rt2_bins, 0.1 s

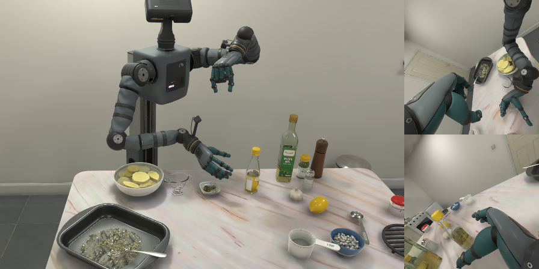R 484 -99 110, 74 58 -34, 62 -79 0, 96, tips 15 -12 123, 21 106 124, 4 106 125, -13 107 122, -28 104 102. L 422 -91 396, 27 -20 -94, 26 96 -13, 34, tips 15 -13 125, 15 -80 126, 6 -44 74, -10 -40 66, -21 -39 59. Camera 1194 -1231 889, -54 72 -45, 78 62 6

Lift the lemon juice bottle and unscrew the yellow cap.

0 136 131 123 129 127 128 0 128 130 128 128 126 128 128 126 128 128 126 128 128 127 129 128 128 128 128 128 128 165 128 128 128 128 128 128 128 128 128 128 128 128 128 128 128
